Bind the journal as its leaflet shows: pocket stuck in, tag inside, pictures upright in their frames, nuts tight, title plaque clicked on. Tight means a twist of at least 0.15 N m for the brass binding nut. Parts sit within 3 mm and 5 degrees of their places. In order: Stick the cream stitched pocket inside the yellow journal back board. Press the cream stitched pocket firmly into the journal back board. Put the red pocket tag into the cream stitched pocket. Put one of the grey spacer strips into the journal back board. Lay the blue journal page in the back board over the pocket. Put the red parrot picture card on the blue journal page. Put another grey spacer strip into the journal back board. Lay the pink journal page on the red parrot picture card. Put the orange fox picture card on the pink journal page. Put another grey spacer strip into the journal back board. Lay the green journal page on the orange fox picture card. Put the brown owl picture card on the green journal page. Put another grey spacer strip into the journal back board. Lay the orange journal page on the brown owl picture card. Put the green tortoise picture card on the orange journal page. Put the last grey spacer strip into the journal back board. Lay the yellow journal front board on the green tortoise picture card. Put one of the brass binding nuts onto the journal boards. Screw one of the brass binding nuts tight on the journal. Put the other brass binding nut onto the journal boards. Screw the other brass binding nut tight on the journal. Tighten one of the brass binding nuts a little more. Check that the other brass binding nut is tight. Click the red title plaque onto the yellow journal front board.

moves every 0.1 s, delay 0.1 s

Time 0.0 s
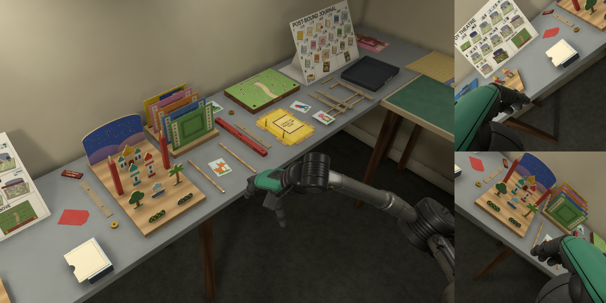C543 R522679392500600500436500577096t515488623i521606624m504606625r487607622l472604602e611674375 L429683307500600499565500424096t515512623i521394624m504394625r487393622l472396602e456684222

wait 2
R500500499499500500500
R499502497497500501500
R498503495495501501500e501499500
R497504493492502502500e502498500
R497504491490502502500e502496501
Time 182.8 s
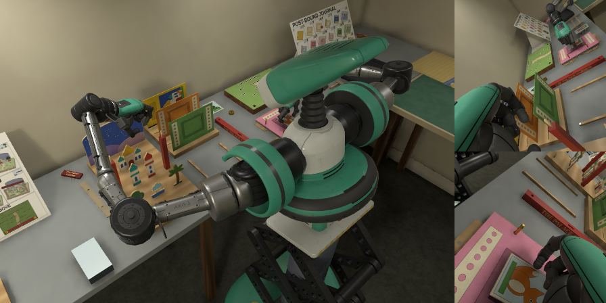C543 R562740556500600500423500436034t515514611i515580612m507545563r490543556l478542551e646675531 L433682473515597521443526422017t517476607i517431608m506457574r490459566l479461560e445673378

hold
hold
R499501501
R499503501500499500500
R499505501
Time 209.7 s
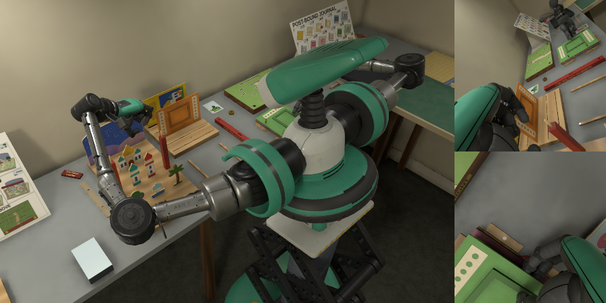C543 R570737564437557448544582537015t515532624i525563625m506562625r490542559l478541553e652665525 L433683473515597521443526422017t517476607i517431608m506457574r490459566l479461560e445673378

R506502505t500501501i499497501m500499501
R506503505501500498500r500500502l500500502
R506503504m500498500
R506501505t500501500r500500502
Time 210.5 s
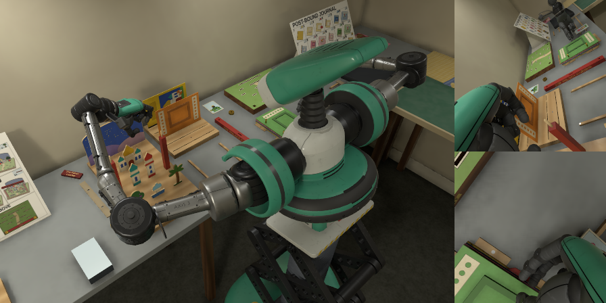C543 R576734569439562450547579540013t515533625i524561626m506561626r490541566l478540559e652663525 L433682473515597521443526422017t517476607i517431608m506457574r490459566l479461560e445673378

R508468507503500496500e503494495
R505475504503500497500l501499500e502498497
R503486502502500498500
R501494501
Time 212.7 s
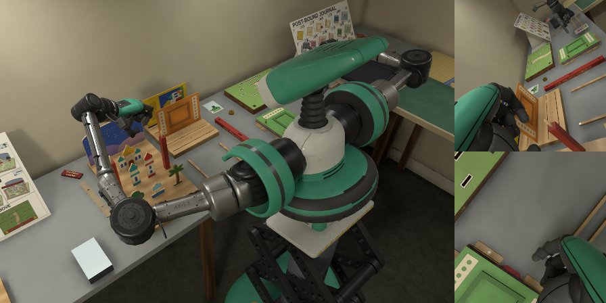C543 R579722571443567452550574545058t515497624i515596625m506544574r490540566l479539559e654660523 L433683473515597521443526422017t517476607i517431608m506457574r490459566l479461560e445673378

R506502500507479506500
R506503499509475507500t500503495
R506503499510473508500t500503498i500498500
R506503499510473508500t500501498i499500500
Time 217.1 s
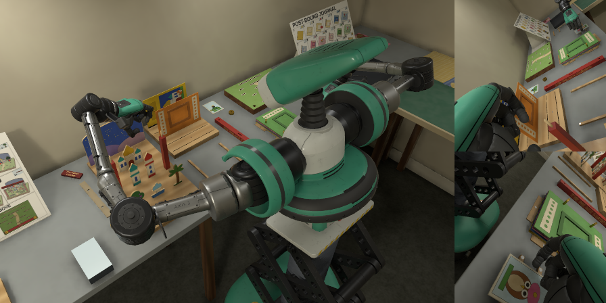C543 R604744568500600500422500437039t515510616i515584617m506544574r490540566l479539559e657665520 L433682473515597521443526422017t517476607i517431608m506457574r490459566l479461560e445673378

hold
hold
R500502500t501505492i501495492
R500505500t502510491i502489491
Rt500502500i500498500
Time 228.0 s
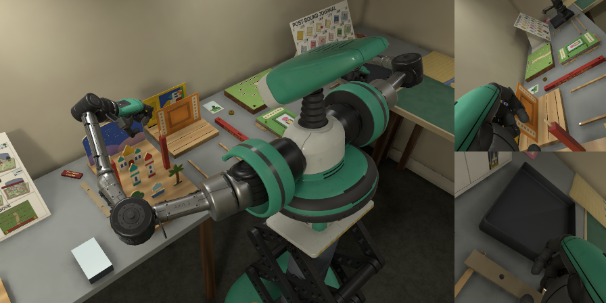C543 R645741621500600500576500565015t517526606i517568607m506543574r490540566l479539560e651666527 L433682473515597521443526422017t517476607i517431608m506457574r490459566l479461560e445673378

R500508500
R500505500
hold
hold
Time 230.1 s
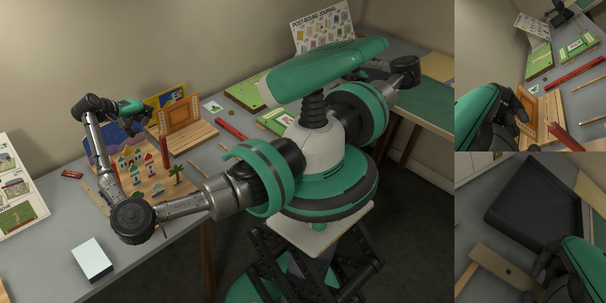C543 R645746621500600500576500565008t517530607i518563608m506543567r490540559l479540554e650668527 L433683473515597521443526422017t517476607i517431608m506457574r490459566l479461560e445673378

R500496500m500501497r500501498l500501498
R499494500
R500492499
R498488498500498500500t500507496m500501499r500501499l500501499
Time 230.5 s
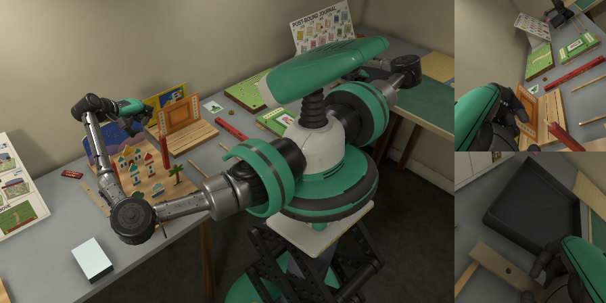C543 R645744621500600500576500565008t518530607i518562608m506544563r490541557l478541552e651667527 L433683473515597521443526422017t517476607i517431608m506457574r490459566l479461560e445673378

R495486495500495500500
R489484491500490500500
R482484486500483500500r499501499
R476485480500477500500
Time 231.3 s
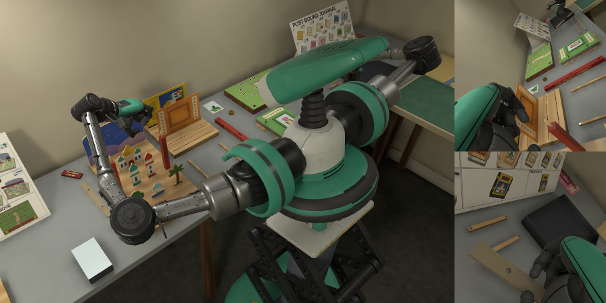C543 R631733609501600501537499593009t518530607i518563608m506545563r490543556l478542551e653646518 L433683473515597521443526422017t517476607i517431608m506457574r490459566l479461560e445673378

R468487474500469501500
R468489474500469500500
R468491474500469500500
R467495473499469501500
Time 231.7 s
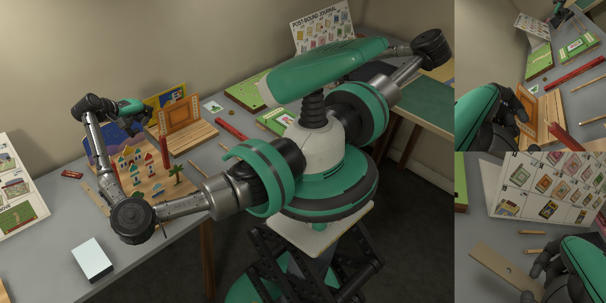C543 R618728598501600501495499600009t518530607i518563608m506545563r490543556l478542551e654637510 L433682473515597521443526422017t517476607i517431608m506457574r490459566l479461560e445673378

R467497473499470501500
R467498473500470501500
R467499473500469500500
R466500473500469501500
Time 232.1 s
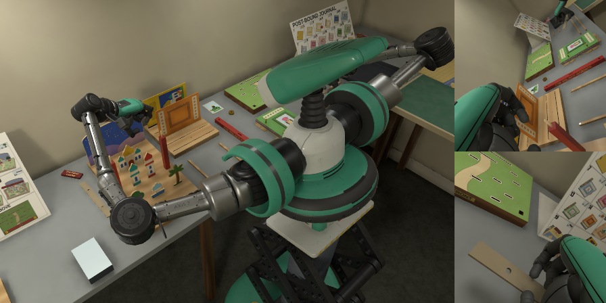C543 R605727587501600501455499589009t518530607i518563608m506545563r490543556l478542551e654634506 L433683473515597521443526422017t517476607i517431608m506457574r490459566l479461560e445673378

R466500473499469501500
R466500473499469501500
R466500473499469500500
R466500473500469500500
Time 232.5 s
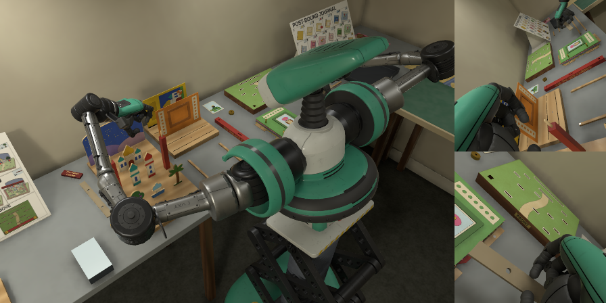C543 R593727577500600501425499566009t518530607i518563608m506545563r490543556l478542551e660643504 L433682473515597521443526422017t517476607i517431608m506457574r490459566l479461560e445673378

R466500473500469500500
R467501474500469500500t499507497i502491496
R468503474499470500500
R468505474499470500500
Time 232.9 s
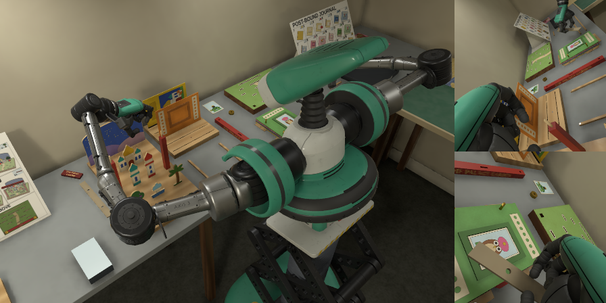C543 R578728565500600502403500524009t517530607i518562608m506545563r490543556l478542551e661652508 L433682473515597521443526422017t517476607i517431608m506457574r490459566l479461560e445673378

R468506473499470500500
R468507473500470501500
R468507474500470501500
R469507474500471500500
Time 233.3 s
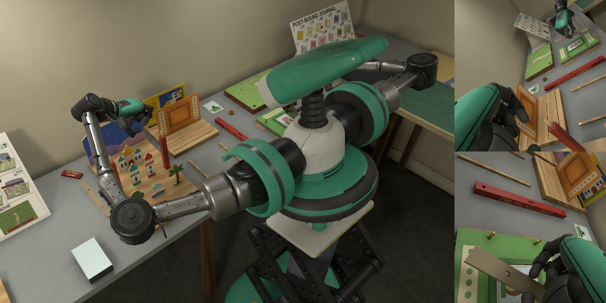C543 R565731554500600501402500481009t517530607i518562608m506545563r490543556l478542551e657661518 L433683473515597521443526422017t517476607i517431608m506457574r490459566l479461560e445673378

R469507475500471500500
R472506477499474500500
R476505481499478500500
R483503486500484500500
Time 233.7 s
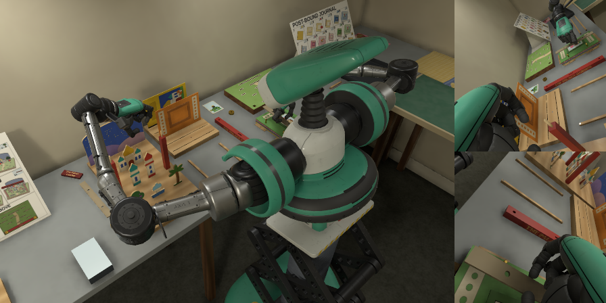C543 R553733545500600501416500446009t517530607i518562608m506545563r490543556l478542551e649672529 L433683473515597521443526422017t517476607i517431608m506457574r490459566l479461560e445673378

R490502491500491500500
R496501496500496500500
hold
hold
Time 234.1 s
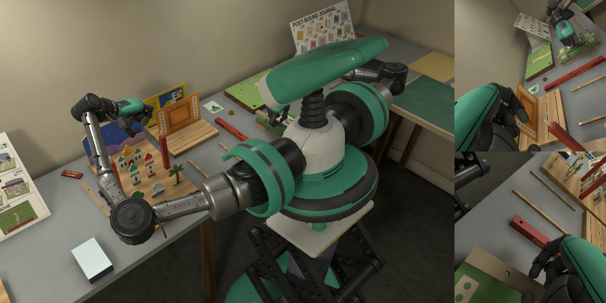C543 R549734541500600501424500435009t517530607i518562608m506545563r490543556l478542551e644677533 L433682473515597521443526422017t517476607i517431608m506457574r490459566l479461560e445673378

hold
R500500500500502500500
R500502499500504500500
R500503499500505500500
R500504499500505500500
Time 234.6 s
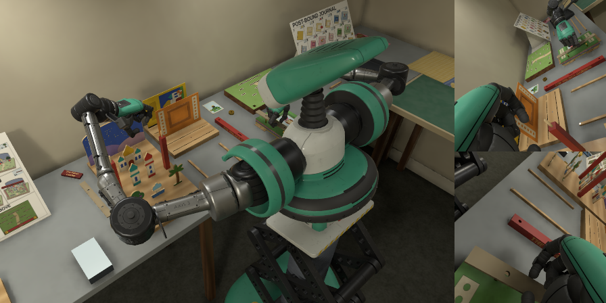C543 R549735541500600501421500438009t517530607i518562608m506545563r490543556l478542551e644677533 L433683473515597521443526422017t517476607i517431608m506457574r490459566l479461560e445673378

R499503499
R500503499
hold
hold
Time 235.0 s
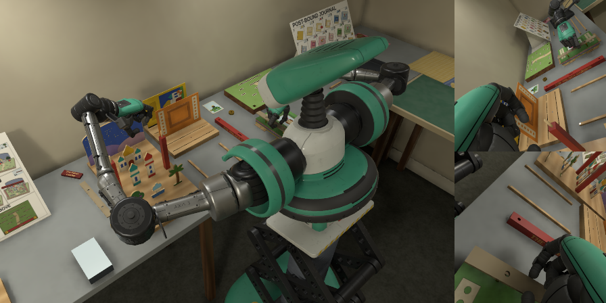C543 R549736541500600501419500441009t517530607i518562608m506545563r490543556l478542551e645677533 L433683473515597521443526422017t517476607i517431608m506457574r490459566l479461560e445673378

hold
R500500500
hold
R500502500
R500504500
R500505500
R500506500
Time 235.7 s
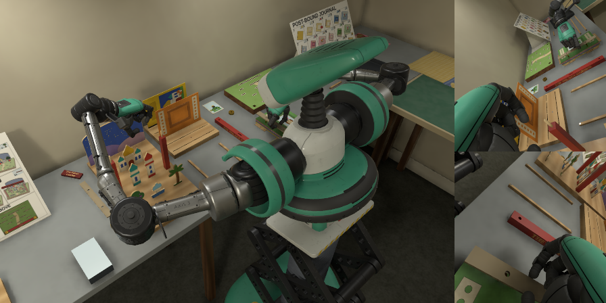C543 R549737541500600501419500441009t517530607i518562608m506545563r490543556l478542551e645677533 L433683473515597521443526422017t517476607i517431608m506457574r490459566l479461560e445673378

R500508500
R500510500
R500508500t502507496i501492496
R500506500
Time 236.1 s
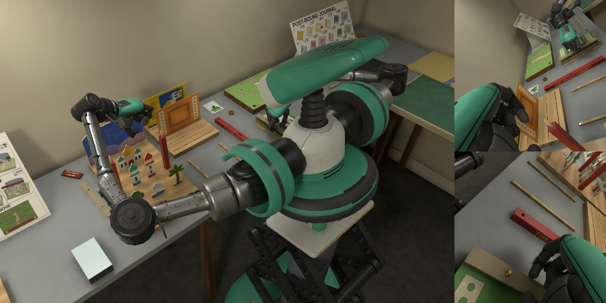C543 R549741541500600501419500441009t517530607i518562608m506545563r490543556l478542551e644678533 L433683473515597521443526422017t517476607i517431608m506457574r490459566l479461560e445673378

hold
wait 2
Rt501505497i501494497
Rt500502499i500498499
R500499500t500499500i500501500
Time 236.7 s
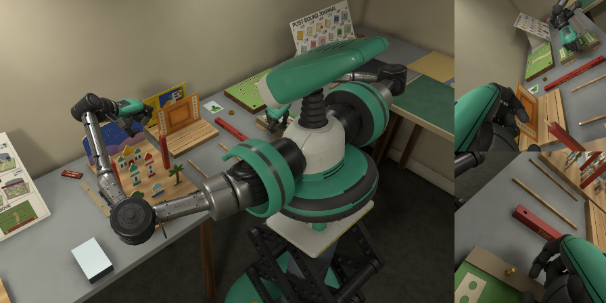C543 R549742541500600501419500441009t517530607i518562608m506545563r490543556l478542551e644678533 L433683473515597521443526422017t517476607i517431608m506457574r490459566l479461560e445673378

R500497500t500498500
R500490500t500497500i500502500
R501483500t500495501i499506500m500499504r500498502l500499501
R500479500t500497500m500499506r500498506l501498505
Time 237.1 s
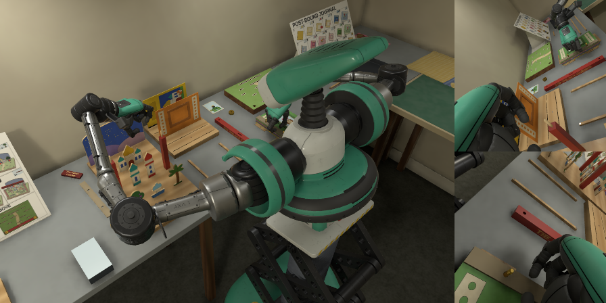C543 R549742541500600501419500441010t517529607i518563608m506545563r490543556l478542551e644678533 L433683473515597521443526422017t517476607i517431608m506457574r490459566l479461560e445673378

R500479500500500499500t500498499i499504499m500500506r500500505l500499503
R500487499t500500499m500500506r500500503l501499505
Rm500499505r500500502l501499504
R500499500m500499504r500500502
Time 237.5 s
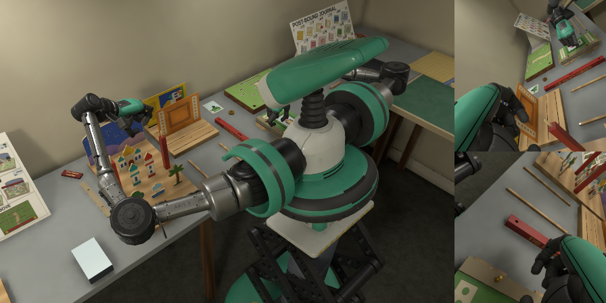C543 R549733541501600501419501441017t517525607i517569608m506544570r490541561l478540555e645676533 L433682473515597521443526422017t517476607i517431608m506457574r490459566l479461560e445673378

Rr500500502l500499502
Rm500500501r500500502l500500502
Rt500500501i500501502m500500501
Rt501494508i500508511m499501512
Rt501481516i501522517m499511532r500500501
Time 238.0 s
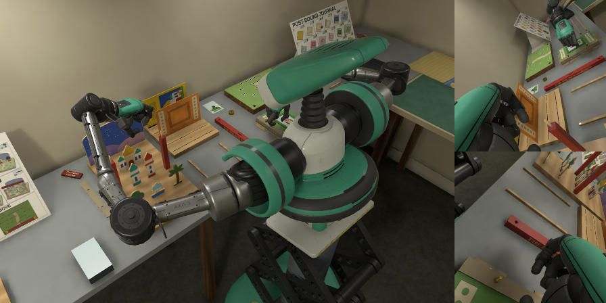C543 R549733541501600501419501441017t517525607i517570609m506543575r490541564l478539560e645676533 L433683473515597521443526422017t517476607i517431608m506457574r490459566l479461560e445673378

Rt500470515i503531513m499540546
Rt500471508i506526505m501559537r500499501
Rt498481501i503510501m501543518
Rt498492499i504504499m501525502
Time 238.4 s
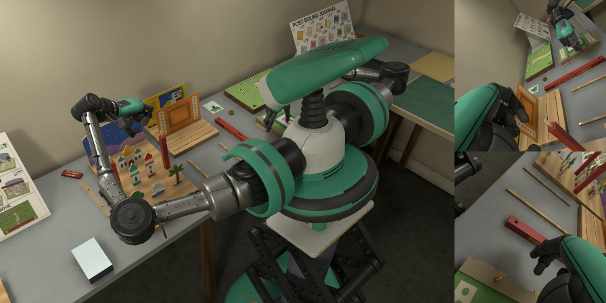C543 R549733541501600501419501441089t517493624i521604625m506590625r490540566l478539560e645676533 L433683473515597521443526422017t517476607i517431608m506457574r490459566l479461560e445673378

Rm500510499
hold
Rm500503500
R499499499t499505501i500497500m500493500
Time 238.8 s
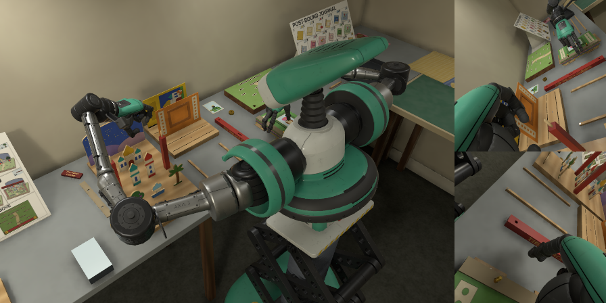C543 R549733541501600501419501441096t516488623i524602626m506606625r490540566l478539560e645676533 L433683473515597521443526422017t517476607i517431608m506457574r490459566l479461560e445673378

R497498499500502500500t499511501i500492500m500488500
R490495496500505500500t500515501i500492499m500488500
R481491492500509500500t500512500m500488500
R470486488501513500500t500511500i500494499m500488500
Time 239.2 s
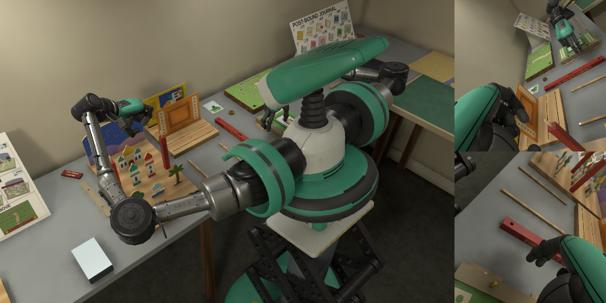C543 R546732540501600500417501445076t515501625i523592626m506593625r490540566l478539560e644677533 L433682473515597521443526422017t517476607i517431608m506457574r490459566l479461560e445673378

R460481484501518500500t500512500i500489500m500488500
R453478482500521501500t500513500i500488500m500488500e472512517
R449477482500523501500t500511500i500488500m500488500e464512520
R447477485501524501500t500509500i500488500m500488500
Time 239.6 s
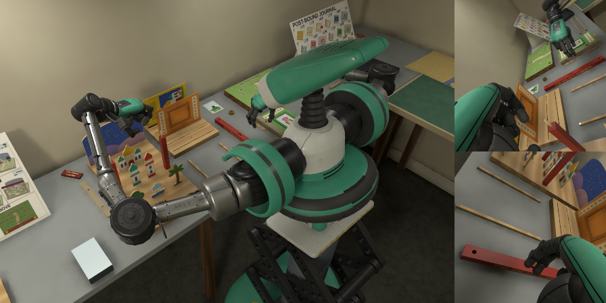C543 R530725534501600500405501467048t515516625i523580625m506578625r490540566l478539560e636681538 L433683473515597521443526422017t517476607i517431608m506457574r490459566l479461560e445673378

R446478490501524501500t500509500i500488500m500488500
R445479495500524501500t500509500i500488500m500489500
R444480500500524500500t500510500i500495500m500495500
R443481502500524500500t500504500i500494500m500497500
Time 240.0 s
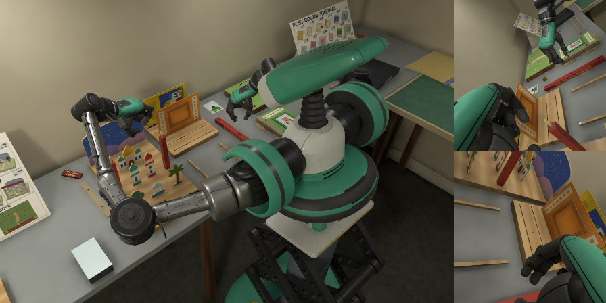C543 R507716530500600500400500500023t515527625i524565626m506563625r490540566l478539560e615686546 L433682473515597521443526422017t517476607i517431608m506457574r490459566l479461560e445673378

R443481503501524500500t500504500
R443481503501523501500t500505498i500495499m500496499l501500499
R443481503501523501500t500502500i500499500m500499500l501500500
R444483506501524500500e438483488
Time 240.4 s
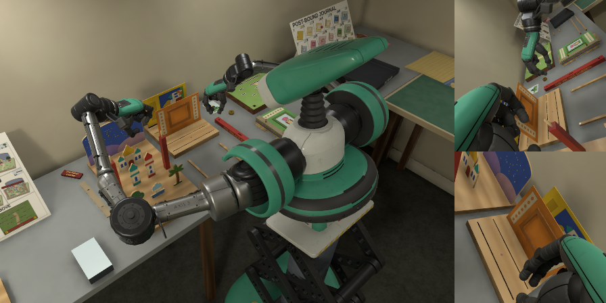C543 R484708531500600500405500532012t515533624i524560625m506560625r490540566l479539559e588686548 L433683473515597521443526422017t517476607i517431608m506457574r490459566l479461560e445673378

R446485511501524500500e442480484
R449488518501523500500
R452491525501522500500
R458494527501520500500
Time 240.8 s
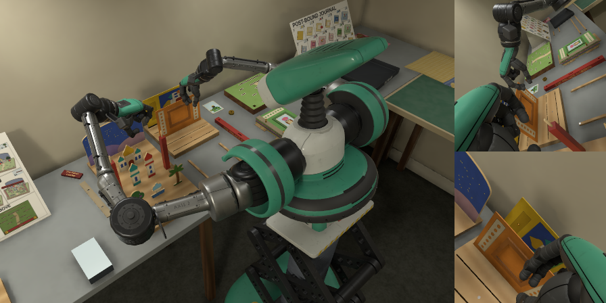C543 R463702537501600499420501560014t515532625i524561626m506561625r490540566l479539560e564679542 L433683473515597521443526422017t517476607i517431608m506457574r490459566l479461560e445673378

R467495524501517501500
R477497518501512501500
R488499511501507501500
R495500506501503500500
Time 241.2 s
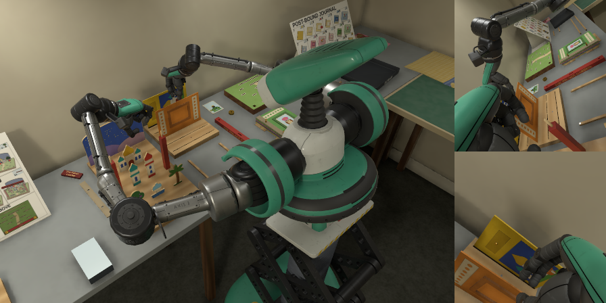C543 R451700544500600499434501575014t515532625i524561626m506561625r490540566l479539560e550673532 L433683473515597521443526422017t517476607i517431608m506457574r490459566l479461560e445673378

hold
hold
hold
R502507500
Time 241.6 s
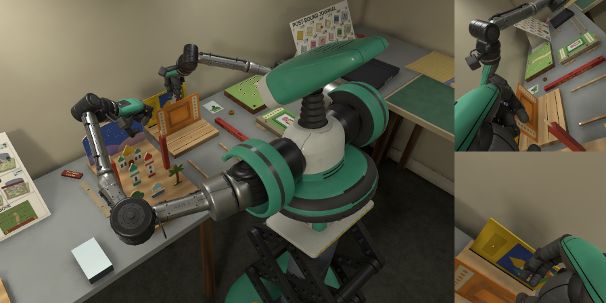C543 R449700546500600500436500577014t515532625i524561626m506561625r490540566l479539560e548673531 L433683473515597521443526422017t517476607i517431608m506457574r490459566l479461560e445673378

R503513500
R503520499
R502521499
R502518500
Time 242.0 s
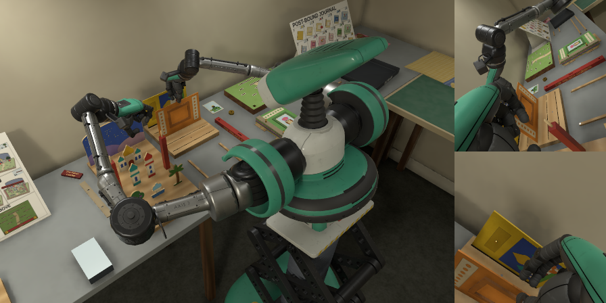C543 R450706546500600500436500577014t515532625i524561626m506561625r490540566l479539560e549675532 L433683473515597521443526422017t517476607i517431608m506457574r490459566l479461560e445673378

R501511500e503503502
R500505500
hold
hold
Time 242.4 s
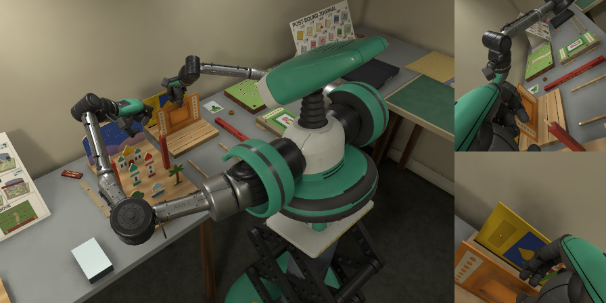C543 R450710546500600500436500577014t515532625i524561626m506561625r490540566l479539560e550677533 L433683473515597521443526422017t517476607i517431608m506457574r490459566l479461560e445673378

hold
R501500500t500506500i500494500m500495500
R501501500
Rt500506500i500494500m500495500
Rt500506500i500493500m500495500
Rt500505500m500495500
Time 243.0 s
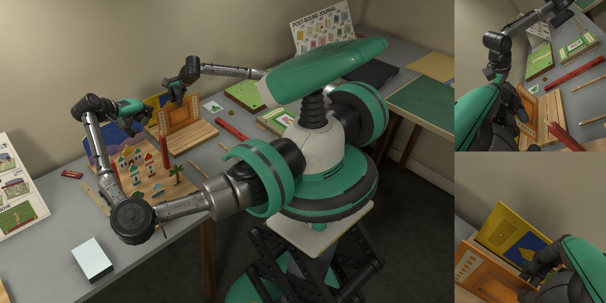C543 R450711546500600500436500577003t515538625i524556626m506556625r490540566l479539560e550678533 L433683473515597521443526422017t517476607i517431608m506457574r490459566l479461560e445673378

Rt501507497i499495498m500497498
Rt501509496i498496497r500500499l500500498
Rt501514496i498493498m500494498r500501498
Rt501514496r500500497l500500498
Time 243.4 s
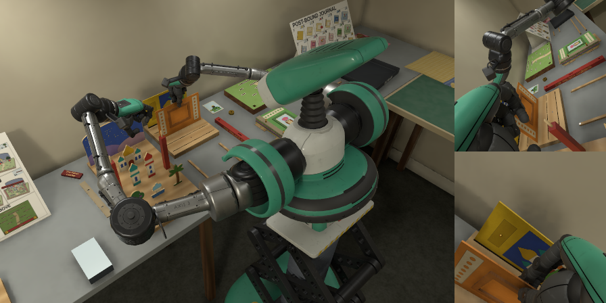C543 R450711546500600500436500577000t515539625i524552626m506553625r490540566l479539559e550678533 L433683473515597521443526422017t517476607i517431608m506457574r490459566l479461560e445673378

Rt502514496i499491497m500493498r500501498l500500498
Rt502516495r500501498
Rt502518494i498492497r500501498l500501498
Rt502520492m499494496
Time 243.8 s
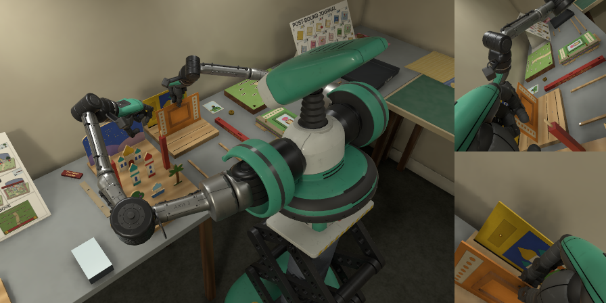C543 R450711546500600500436500577000t515539625i525551626m507552626r490541562l478539557e550678533 L433682473515597521443526422017t517476607i517431608m506457574r490459566l479461560e445673378

hold
R500498500t502522491i497491496m499493496r500500499
R500494500
R500489500t503524490i497490496m499492496l501500499
R500484499
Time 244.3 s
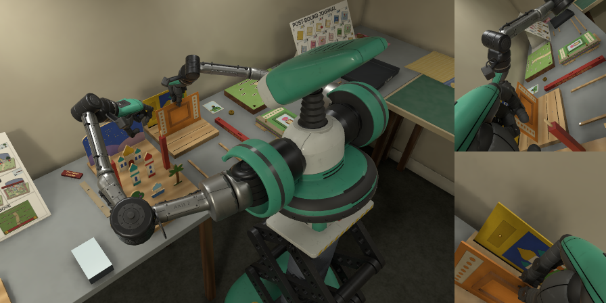C543 R450709546500600500436500577000t515540625i524551626m507552625r490541561l478540555e550677533 L433683473515597521443526422017t517476607i517431608m506457574r490459566l479461560e445673378

R500479500t503526489m499491495r500500499
R500478500t504527488i497489495m499490495l500500499
R500482500t504528488m498489494r500501499
R500489500t505529487m498488494r500501499
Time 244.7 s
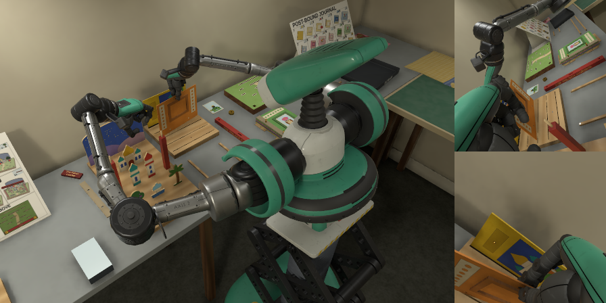C543 R450703546500600500436500577000t514540625i523550625m507552625r490541560l479540554e549674532 L433682473515597521443526422017t517476607i517431608m506457574r490459566l479461560e445673378

R500495500t505530486m499487493
Rt506531485i497489495r500500499
Rt506532484m497486492l500501499
Rt506534484
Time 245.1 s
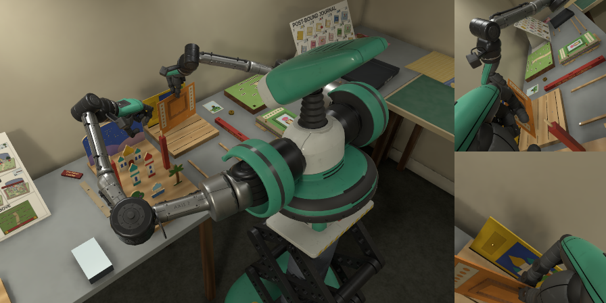C543 R450700546500600500436500577000t514540625i524549625m509552625r490542559l478540554e549673532 L433683473515597521443526422017t517476607i517431608m506457574r490459566l479461560e445673378

R501499500t506534483i496488495m496485491
R503498500499500500500t506534483i495486494m497484491r500501499
R506496501498502500500t506535482i494485493
R514491504494505501500t506536481m498483490l500500499
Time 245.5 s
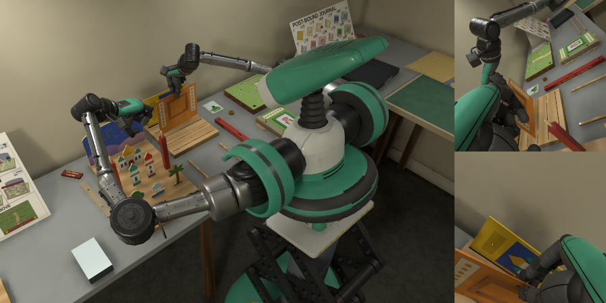C543 R451699546500600499436501577000t515541625i527549625m507553626r490542558l478541553e549673532 L433683473515597521443526422017t517476607i517431608m506457574r490459566l479461560e445673378

R524486506490507501500t507537480i492485493m498482489r500500499
R538485509486511501500e526500519
R548486511483513501500t508538479i493483492e534503522
R556490513481515501500t508539477i493482491m499481488r499500499e541510523
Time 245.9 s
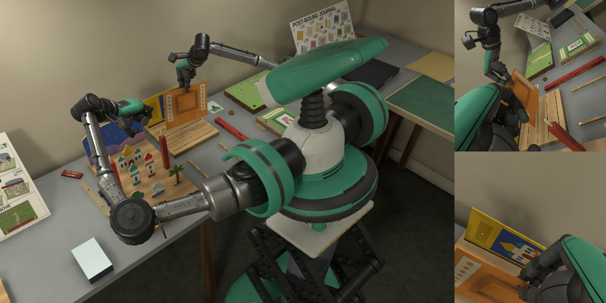C543 R462695548498599485446511583000t514541625i526550626m505553626r490542557l478541552e555673537 L433683473515597521443526422017t517476607i517431608m506457574r490459566l479461560e445673378

R559496513480516501500t509540476i492482491l501501499e546514522
R561500514479516501500
R562501514479516501500
R562501514479516501500
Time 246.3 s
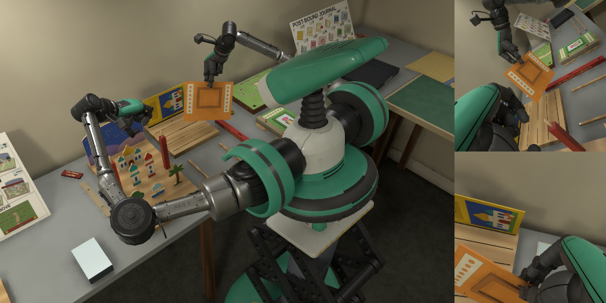C543 R482693552490592463462530587000t514542624i524551626m506553625r489542557l478542551e574678546 L433683473515597521443526422017t517476607i517431608m506457574r490459566l479461560e445673378

R562501513479516501500e558507508
R562501512479515501500e561503504
R563503512479515501500e560505499
R561509512478515501500t509539477i493480490r500501499e558509493
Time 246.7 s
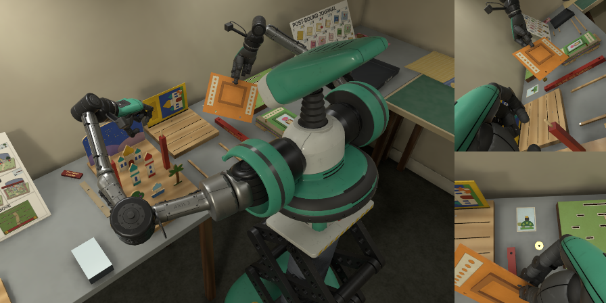C543 R506693556477578443480554582000t515542624i524551626m506553625r489542556l478542551e597682549 L433682473515597521443526422017t517476607i517431608m506457574r490459566l479461560e445673378

R558515512478516501500e559507488
R555523511479516501500
R553531509479516501500
R552535509479515502500
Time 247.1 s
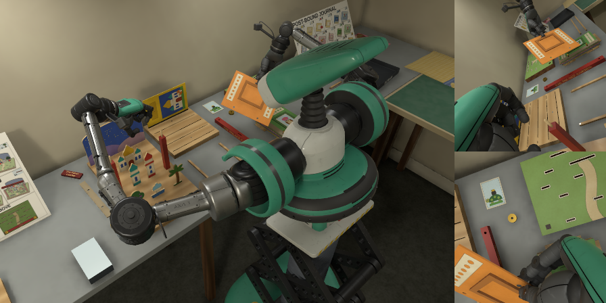C543 R532699560458556429496577563000t515541624i525551626m506553625r490543556l478542551e621685545 L433683473515597521443526422017t517476607i517431608m506457574r490459566l479461560e445673378

R551537509479515502500
R551538509480516501500
R550538508480516501500
R550537507480515501500
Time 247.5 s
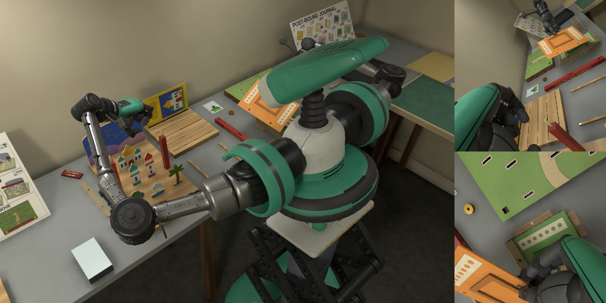C543 R552714564441534427505592538000t515541624i525551626m506553625r490543556l478542551e642680534 L433682473515597521443526422017t517476607i517431608m506457574r490459566l479461560e445673378

R548535507481514502500
R541530506484513501500
R532524504488510501500
R520515502492506500500
